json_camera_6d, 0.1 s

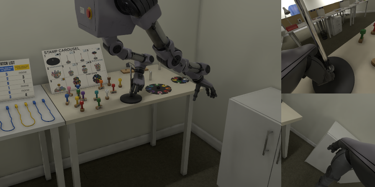R 364 20 1729, -1 91 41, 87 -19 45, 96, tips 15 -12 123, 26 105 124, 5 106 125, -16 106 122, -40 102 103. L -59 -2 1885, -35 88 32, -18 -40 90, 22, tips 16 -28 124, 22 -65 125, 5 -64 125, -12 -43 56, -28 -40 51. Base. Camera 1608, 1 -91 -41
{"right": {"position": [0.364, 0.020, 1.729], "rotation": [-0.494, -0.357, 0.793, 0.869, -0.194, 0.455], "gripper": 0.096, "thumb": [0.015, -0.012, 0.123], "index": [0.026, 0.105, 0.124], "middle": [0.005, 0.106, 0.125], "ring": [-0.016, 0.106, 0.122], "little": [-0.040, 0.102, 0.103]}, "left": {"position": [-0.059, -0.002, 1.885], "rotation": [-0.918, -0.255, -0.303, -0.184, -0.402, 0.897], "gripper": 0.022, "thumb": [0.016, -0.028, 0.124], "index": [0.022, -0.065, 0.125], "middle": [0.005, -0.064, 0.125], "ring": [-0.012, -0.043, 0.056], "little": [-0.028, -0.040, 0.051]}, "base": [0.000, 0.000, 0.000]}

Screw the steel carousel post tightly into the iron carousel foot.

{"right": {"position": [0.364, 0.020, 1.729], "rotation": [-0.494, -0.357, 0.792, 0.869, -0.193, 0.455], "gripper": 0.096, "thumb": [0.015, -0.012, 0.123], "index": [0.026, 0.105, 0.124], "middle": [0.005, 0.106, 0.125], "ring": [-0.016, 0.106, 0.122], "little": [-0.040, 0.102, 0.103]}, "left": {"position": [-0.059, -0.002, 1.885], "rotation": [-0.917, -0.273, -0.292, -0.167, -0.403, 0.900], "gripper": 0.023, "thumb": [0.016, -0.027, 0.124], "index": [0.022, -0.066, 0.125], "middle": [0.005, -0.065, 0.125], "ring": [-0.012, -0.044, 0.055], "little": [-0.027, -0.040, 0.051]}, "base": [0.000, 0.000, 0.000]}
